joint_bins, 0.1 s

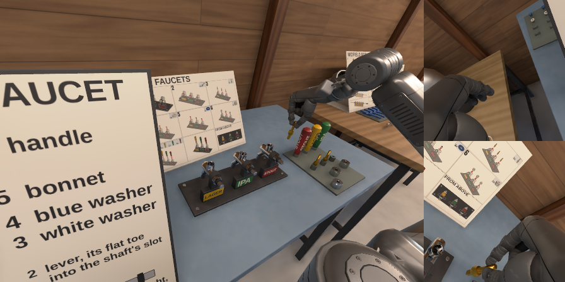R joints 94 118 -55 109 89 -79 6, 283 -605 196, 4 -16 -99, 96 -26 8, 0, tips 15 38 124, 17 55 126, 6 44 65, -10 42 57, -21 41 52. L joints 113 69 -50 132 97 -109 61, 339 268 237, 0 0 -100, -100 0 0, 96, tips 15 12 123, 21 -106 124, 4 -106 125, -13 -107 122, -28 -104 102. Torso joints 198. Base. Head -45 29. Camera 127 -65 440, 55 -61 -57, -69 -71 10

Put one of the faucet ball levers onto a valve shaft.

126 125 128 136 124 128 138 0 128 128 128 128 128 128 128 128 128 128 128 128 128 128 128 128 128 128 128 128 128 128 255 128 128 128 128 128 128 128 128 128 128 128 128 128 128 128 128 128 128 128 128 128
